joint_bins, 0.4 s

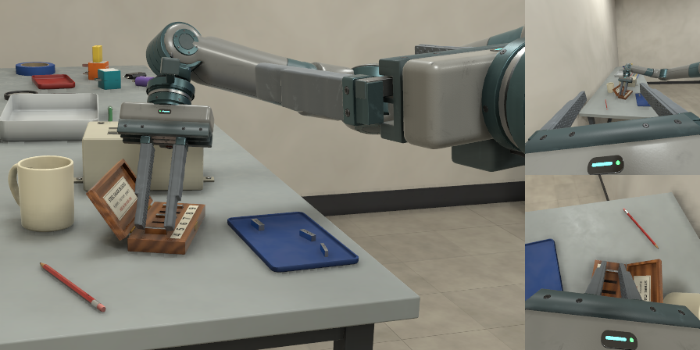R joints 40 61 -24 84 95 -88 123, 623 -468 41, 22 53 -82, 92 -39 0, 29. L joints 44 16 2 116 -87 85 -16, 580 81 331, 20 -98 -7, -98 -20 5, 128. Torso joints 604. Camera 835 662 429, -30 -92 -27, -95 30 3

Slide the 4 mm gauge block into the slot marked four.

118 128 136 122 141 135 117 0 128 128 128 128 128 128 128 255 128
